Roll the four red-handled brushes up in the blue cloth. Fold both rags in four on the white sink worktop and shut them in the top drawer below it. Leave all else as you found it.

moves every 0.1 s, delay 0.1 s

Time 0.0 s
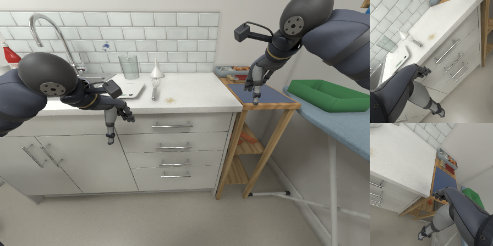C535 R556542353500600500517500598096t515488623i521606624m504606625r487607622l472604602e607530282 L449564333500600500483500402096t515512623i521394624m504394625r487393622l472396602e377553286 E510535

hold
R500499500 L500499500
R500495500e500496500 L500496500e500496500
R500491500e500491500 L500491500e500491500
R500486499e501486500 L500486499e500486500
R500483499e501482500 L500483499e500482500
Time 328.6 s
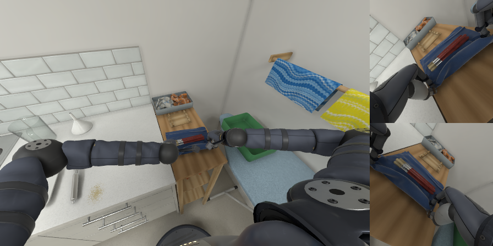C546 R535644346500600500463500593000t514542622i520554624m507545563r490543556l478542551e618572298 L486644332499600500515500401000t515461625i517448626m506455563r490457556l478458551e415571288 E480546

Rt501488502i497510501m500499509r500499505l501498504 Lt500507498i499491499m500499507r500501505l501503505
Rt502484503i497514502m500501507r500499505l501497507 Lt500513499i498486499m500501509r500502505l501503507
Rt501485502i497514502m500500506r500499504 Lt500514500i498484500m500502505
Rt500493501i498507501r500500502l500499504 Lt500508501i499491501m500501504r500500502l500500504
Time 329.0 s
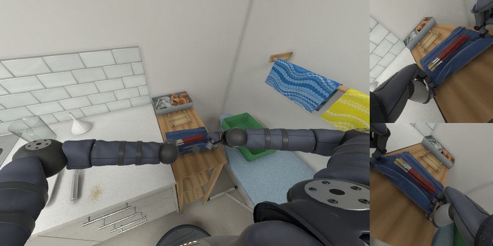C546 R535644346500600500463500593006t515532624i517562625m507544571r490541561l479540555e618572298 L486643333499600500515500401003t515466624i516441625m506456571r490458561l479461556e415571288 E480546

Rt500498500i499502500r500500502 Lr500500502
Rr500500502 Li500501500r500500502
Rr500500502 Li500501500r500500502
Rr500500502 Lt500499500r500500502
Rr500499501
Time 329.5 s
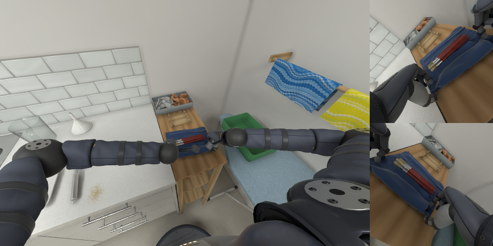C546 R535644346500600500463500593016t515525624i515568625m507544574r490541565l479539559e618572298 L486643333499600500515500401015t515474625i515432626m506457574r490459565l478461560e415571288 E480546

Lr500501501
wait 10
R502494501 L498494499
R504489502 L496489499
R504487503500498500500 L494487500500502500500
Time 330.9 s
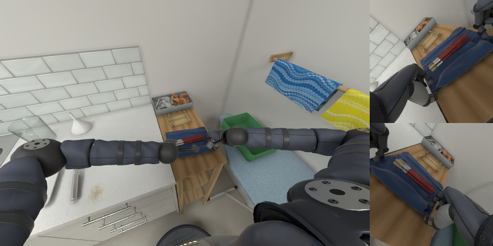C546 R536642346500600500463500593016t515525624i515568625m507544574r490540566l479539559e619571298 L485642332499600500515500401014t515474624i515432626m506457574r490460566l478461560e414571288 E480546

R503488504500496500500 L493488501500505500500
R502490508500492500500 L492490505500509500500e486487496
R501494511500487500500 L490494509500513499500e486487495
R499496512500485500500 L490496510500515499500
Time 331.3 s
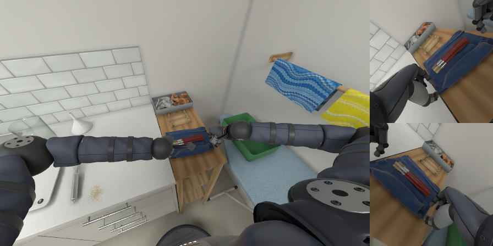C546 R537637350500600500452500588016t515525624i515568625m507544574r490540566l479539559e620567297 L482637334500600500503500400014t515474624i515432626m506457574r490460566l478461560e408565286 E480546

R499496512500486500500 L490496510500515500500
R499496511500487500500 L491496509500514500500
R500496510500488500500 L492497508500512499500
R500497509500489500500 L493497507500510499500
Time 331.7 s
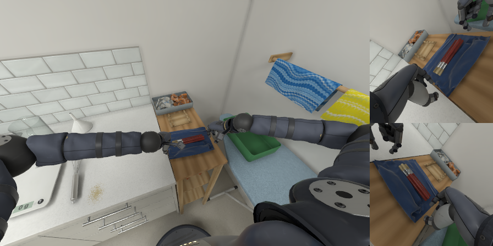C546 R537636354500600500438500578016t515525624i515568625m507544574r490540566l479539559e620566297 L478636338500600500484500401014t515474624i515432626m506457574r490460566l478461560e404562284 E480546

R499498507500491500500 L495498506500509500500
R499499504500494500500 L496499504
R500499502500498500500 L499499501501502500500
hold
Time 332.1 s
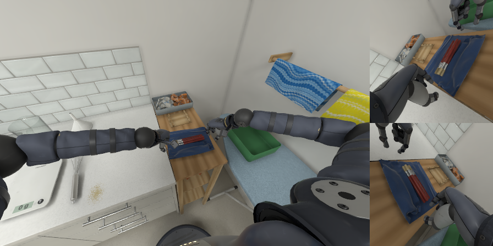C546 R537635357500600500429500570016t515525624i515568625m507544574r490540566l479539559e619566298 L476635340500600500474500403014t515474624i515432626m506457574r490460566l478461560e401560282 E480546

hold
R500500499500497500500t500496500i500504500 L500500501499503500500t500504500i500497500
R499501499500493499500 L501501501499506500500
R499501499500491499500 L501501501499508500500e502493502
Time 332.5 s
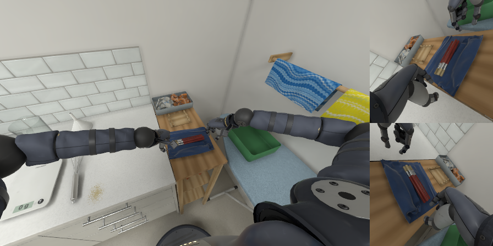C546 R537635357501600500426500567020t515522625i515571625m507544574r490540566l479539559e619566298 L477635340500600500469500405018t515476625i515430626m506457574r490460566l478461560e401560282 E480546

R498501499499490499500 L501501501499508501500
R498500499499490500500 L502500501500509501500
R498500499500489500500 L502500501500509500500
R498501499500489499500e497497505 L501501501499510500500
